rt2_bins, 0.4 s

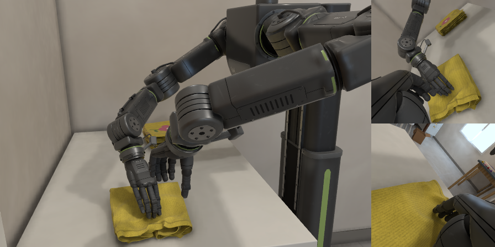R 414 167 29, 0 0 -100, -37 93 0, 81, tips 12 -10 103, 18 88 105, 3 89 105, -11 90 102, -23 87 86. L 363 345 167, 3 -8 -100, -30 95 -9, 55, tips 12 -6 105, 17 -73 105, 3 -73 105, -11 -74 103, -24 -75 91. Base. Camera 442 948 464, -16 -95 -28, -99 17 -2

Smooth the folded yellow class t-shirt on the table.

0 128 128 124 128 128 128 1 128 128 128 128 128 128 128 128 128 128 128 128 128 128 128 128 128 128 128 128 128 82 128 128 128 128 128 128 128 128 128 128 128 128 128 128 128 128 128 128
